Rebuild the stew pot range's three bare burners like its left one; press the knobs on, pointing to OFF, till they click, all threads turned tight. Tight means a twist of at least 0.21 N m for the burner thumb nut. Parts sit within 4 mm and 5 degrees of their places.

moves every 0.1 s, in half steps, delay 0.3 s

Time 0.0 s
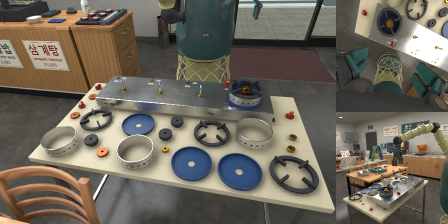C539 R569567482501600499401501512112e480477555

hold
B500500503
B501500511
B501500523
R504500500 B501500534
B502500544
B503500553
R502502500 B504500561
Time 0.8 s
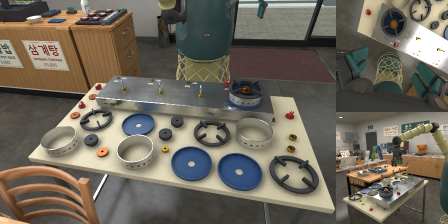C539 R576567482501600499400501507112e482477552

B504500567
B504500572
R502498502 B504500576
B504500577
B504500577
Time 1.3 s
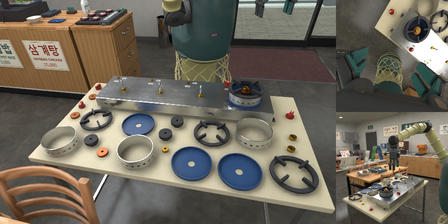C539 R609567489501600500401501484112e501477537

B504500575
B504500571
B503500566
B503500559
R498500500 B503500550
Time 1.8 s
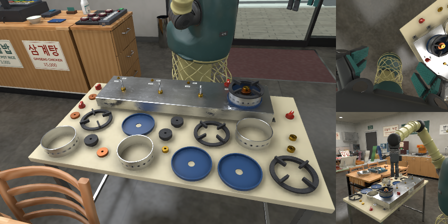C539 R648567508501600500410501456112e530477523

B502500541
B502500531
R498498500 B501500519
B501500508
R496498498 B508500501
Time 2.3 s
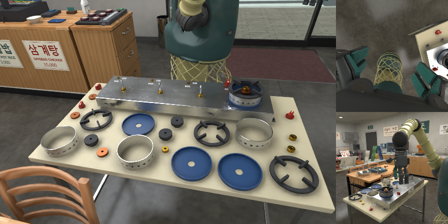C539 R670567527501600500420501439112e554477518

R498500498 B522500499
B536500500
B546500501
B550500501
B547500500
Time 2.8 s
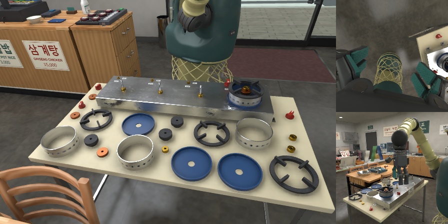C539 R675566524501600500422501438112e560476514

B537500500
B524500500
B510500499
B502500494
B500500485
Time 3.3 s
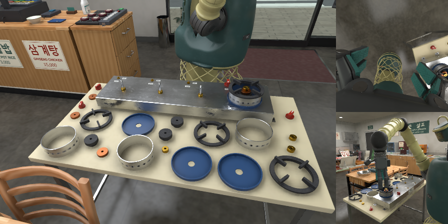C539 R691567505501600500422501438112e575477495

B499500476
R500502496 B499500468
B500500460
R498498500 B500500452
B499500446
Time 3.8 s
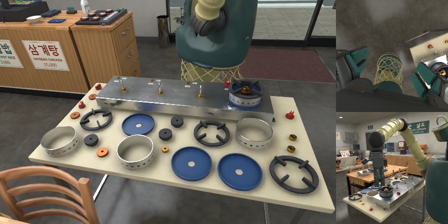C539 R686567499501600500419501442112e572477493

B499500440
R498498502 B500500434
B500500430
R500500498 B500500426
B500500423
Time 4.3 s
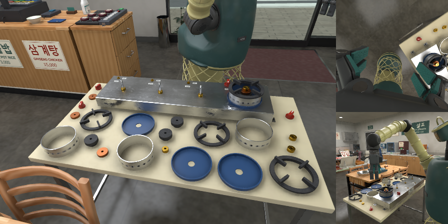C539 R663567479501600500409501459112e552477496

B500500421
B500500420
B500500419
B500500419
B500500421
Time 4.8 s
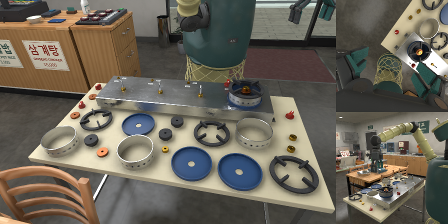C539 R624567459501600500401501488112e523477508

B500500424
B500500427
B500500431
B500500437
B500500443
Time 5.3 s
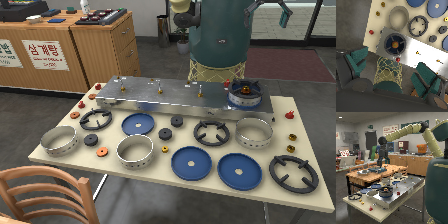C539 R580567451501600499402501518112e498477528

B499500449
B499500455
R502500502 B500500463
B500500471
R504500498 B500500479
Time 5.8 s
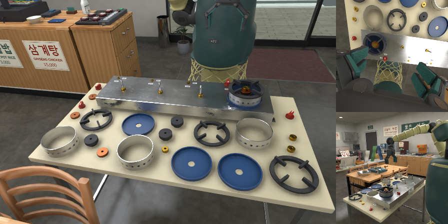C539 R547567455501600499408501539112e483477549

B500500488
hold
hold
R503498490500502500500 B500500500
R503502475500504500460
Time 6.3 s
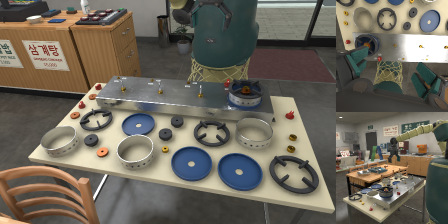C539 R535566458501600499412501547112e479477559

R505528455500508500460
R509556435500512500460
R510572426500514500460e529534424
R510576426500514500460e527538424
R508576431498514500460e530540426
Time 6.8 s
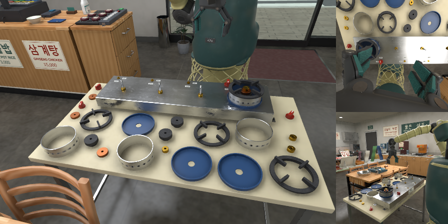C539 R536570451501600499414501551089e482478554

R508578431498514500471e530542428
R510578428498514500500e530546428
R510580428498512500500e530550430
R508580431498512500500e530554432
R508578431498514500500e531558434
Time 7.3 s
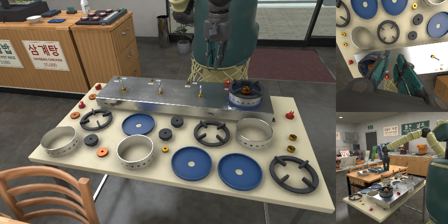C539 R538591430501600500422500562019e490489533

R510578430498514500500e531562436
R510580430498514500500e531568436
R508580431498514502500e531572438
R510578430498514500500
R510578430498514500500
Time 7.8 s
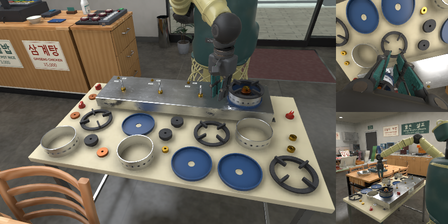C539 R540613411501600501430500572019e498505513

R510578430498512500500
R508576433498512500500e525588451
R509570439496512500500e507594455
R506558449496510500500e504584463
R503544459498508500500e511566475
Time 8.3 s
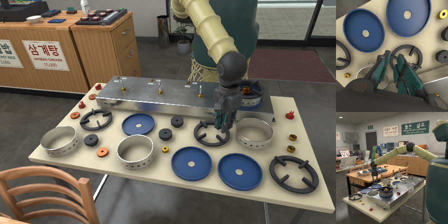C539 R542635391500600501440499580019e507527497

R505528471498506500500e508546483
R504520483e501530490
R501510492498502500500e498514496
R500502498
hold
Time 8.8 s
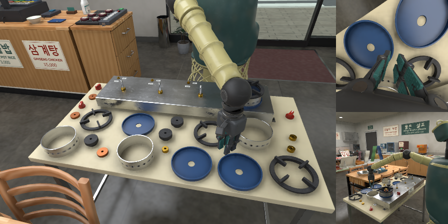C539 R544648380500600501447500585019e509548487

hold
hold
R500518502
R500536504
R500542504
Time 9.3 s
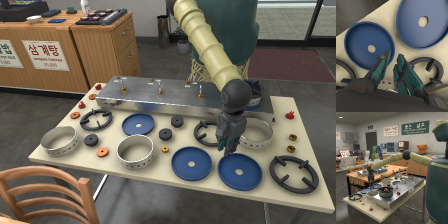C539 R544649379500600500447500585019e509550487

R500536500
R500528500e495522494
R500524502e489522493
Re492510497
R500502500
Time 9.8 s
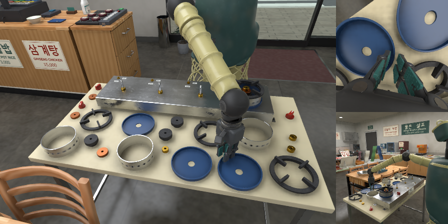C539 R544658380500600500447500585019e509554485

hold
R500500500500500500481
R500500500
hold
hold
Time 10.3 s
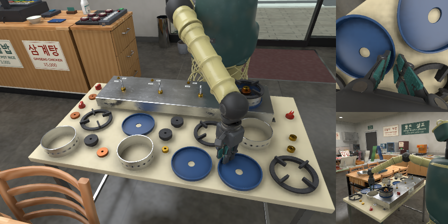C539 R544660380500600500447500585019e508557485

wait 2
R498474504
R497448510500498500500
R489428529500496500500
R484424550500496500500e460414535
R480428569500494500500e449406544
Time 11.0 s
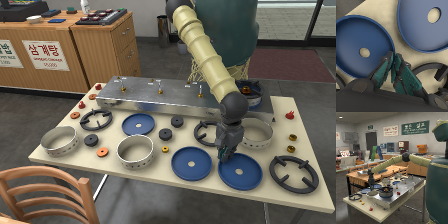C539 R543659380500600500447500585008e508555485

R477440579500492500500
R474450586502492498500
R474456590502492498500
R472462592502490500500
R472466592502490500500e450434556
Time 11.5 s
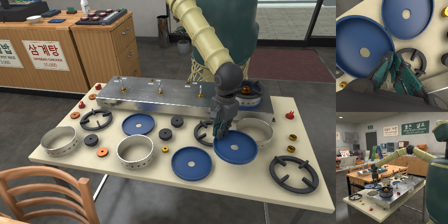C539 R539640395499600499443500582008e498532496

R472468592502492500500e446440559
R471468594502492500500
R471468596502490498500
R473470594502490498500
R474474588502492500500e459458563
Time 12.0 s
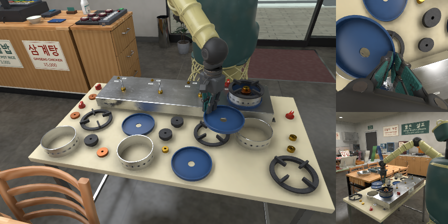C539 R532630420499600499436500576008e485511512

R475476581502492500500e461464559
R480482569502494500500e468472550
R484488554500496500500
R490498537500496500500
R495504523
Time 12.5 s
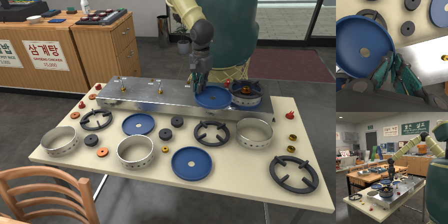C539 R525623445500600500429500570008e474498530

hold
hold
hold
hold
hold
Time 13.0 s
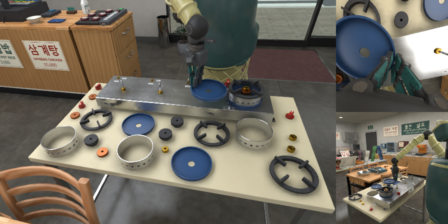C539 R522622454500600500427500568008e471494536

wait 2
R493500529
R485502558500500498500
R479504577498500498500e471478548
R477510581498500498500e471480548
R483518562e484488532
R490528539e493500509
R496548517e506512481
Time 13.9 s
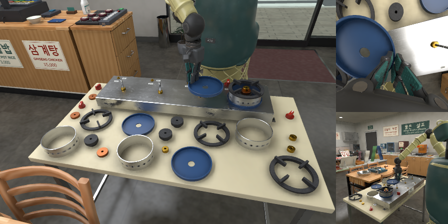C539 R520623464500600499427501568008e468491543

R498564504e514520462
R500556500e512518464
R500538500498500498500e509512475
R500528502e508508483
R502524502e508510483
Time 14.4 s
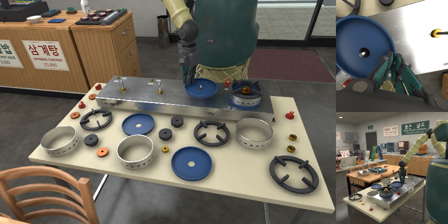C539 R517634474501600499427501568008e468491542

R502514500e505506489
Re500502498
hold
hold
hold
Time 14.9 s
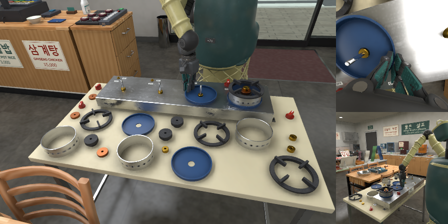C539 R517643474501600499427502568008e470494537

R500500500500500500510
hold
hold
hold
hold
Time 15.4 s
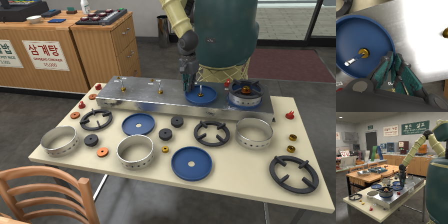C539 R517643474501600499427502568010e470494537

hold
R500476498
R499454488
R493452460e479502512
R488464429e479522490
R481486406e486536465
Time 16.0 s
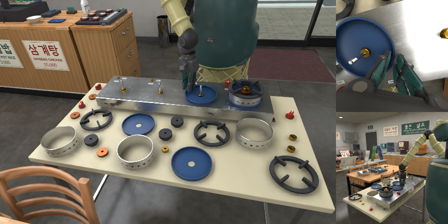C539 R517639473501600498427502568018e469493538

R480504398e494546448
R480514396500500502500e499552442
R480520396e503556439
R480524396e505558441
R480524396e507560441
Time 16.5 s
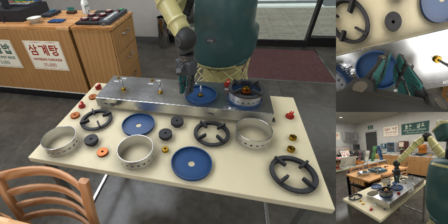C539 R512634452501600499427501569018e465499534

R480524396
R480524396
R482526395e515570442
R482524395e517576442
R481524402498500500500e522572447
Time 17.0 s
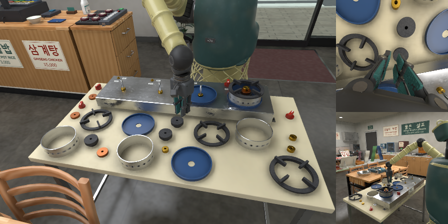C539 R506640423501600500427500569018e466516517

R483522407e527570451
R487518421e525564457
R491516439
R493510459
R495506474
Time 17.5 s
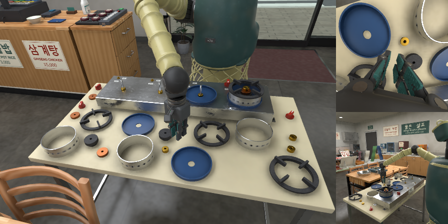C539 R500646396501600501427500569018e471536502

R497502488
R500500496
hold
hold
hold
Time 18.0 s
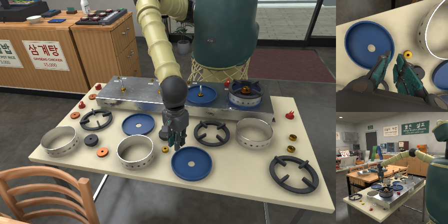C539 R498648388501600500428500569018e475545496

hold
R500518500
R498538498
R500548498
R502542500
R502532502
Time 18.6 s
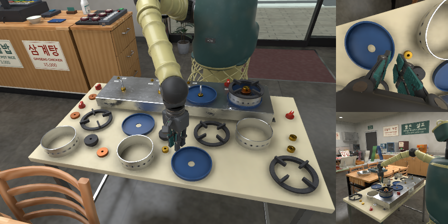C539 R498649388500600499427501569018e475546496

R500522502e494516497
R498514500
hold
hold
R502498502500500500482
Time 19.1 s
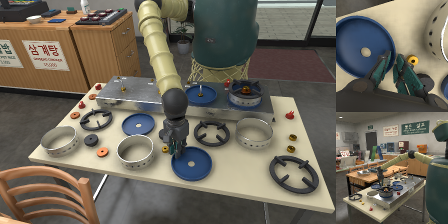C539 R498660388500600500427500569018e475552494

hold
hold
hold
hold
hold
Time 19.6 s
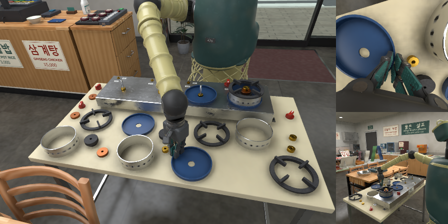C539 R498660388500600500428501569008e475552494

R499474506
R496450515
R486434540500500500500
R479432565
R473436578e449420560
R472446586e447428565
R470456590e449432566
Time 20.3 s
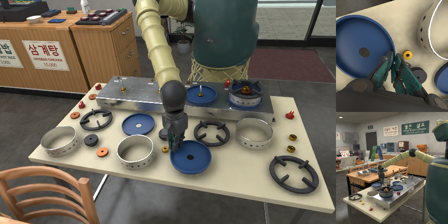C539 R497652392500600500427500569008e473544498

R468460592e451436568
R469462594502500500500e454440572
R469464594e456444574
R469464594e458448575
R469464594e461450579
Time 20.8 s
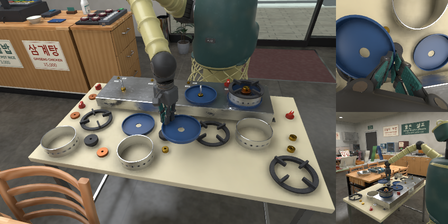C539 R490638415500600499427500569008e460522516

R469464594e461454581
R471464594e463458583
R472468590e467464580
R473474584e469470576
R476480571
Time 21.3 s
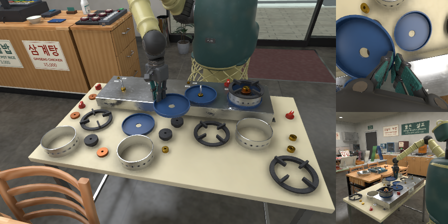C539 R481628441500600499427500568008e449507538

R482486556
R488496538
R493502523
hold
R498500502
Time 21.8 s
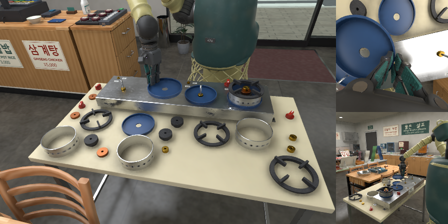C539 R475622462500600499427500568008e442499557

R500498500
hold
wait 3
R493500527
R482502556e475496549
R477504577498500498500e467496566
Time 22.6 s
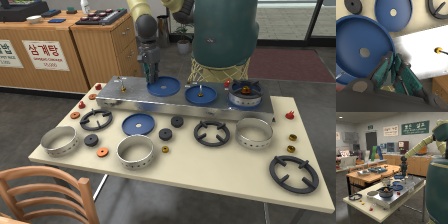C539 R474623465500600500427500568008e441498559

R477510581e472496568
R483520560e479500545
R490530537e488506516
R496550517e494512485
R500564504e496518464
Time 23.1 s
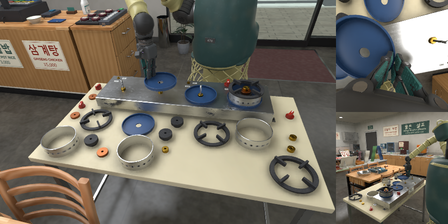C539 R470624480500600499427501568008e436497572

R500554500e498518466
R500536500498500498500e499514478
R502526502e498510484
R502524502e498510484
R500514500e499508492
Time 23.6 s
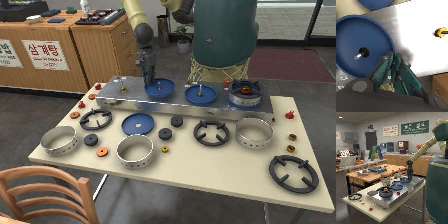C539 R468638485500600500427500568008e434500568

Re500504498
hold
hold
hold
R500500500500500500510
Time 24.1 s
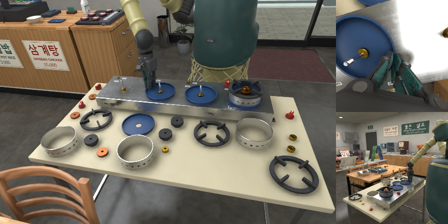C539 R468643486501600499427501568008e434502566

hold
hold
hold
hold
hold
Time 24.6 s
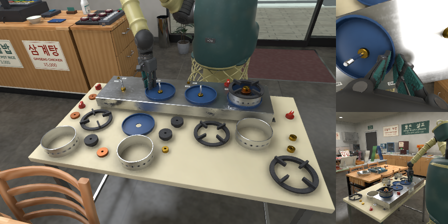C539 R468643485501600499427501568018e434502565

R500480498
R495460489
R480462464e493504507
R462476436e486522483
R448490415e486532465
R443498410502500502500e489538455
R445504410e492542449
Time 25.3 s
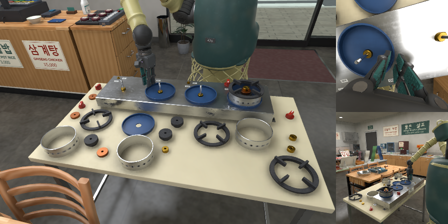C539 R466637482501600499427501568018e434501568

R447510409e496542446
R448520415e498544444
R455530425e498546446
R468540445
R480546468
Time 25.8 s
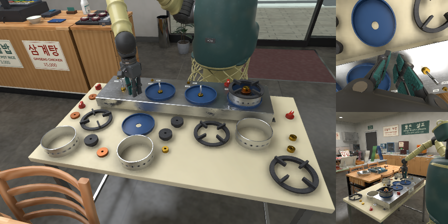C539 R451636458500600501427500569018e430512555

R490536485
R497524494
R500512498
hold
hold
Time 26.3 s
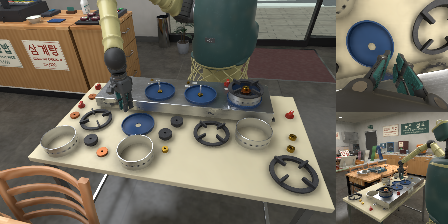C539 R442646445500600501427500569018e430523544

hold
hold
R500520500
R500538500e494522487
R500546500e492526485
R500540500e496522486
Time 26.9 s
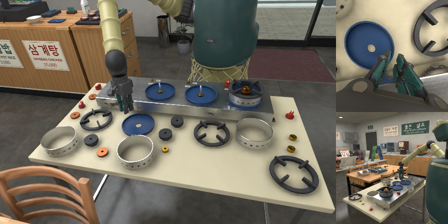C539 R442648445500600500427500569018e430523543

R502532502
R502524500
R500512500
hold
hold
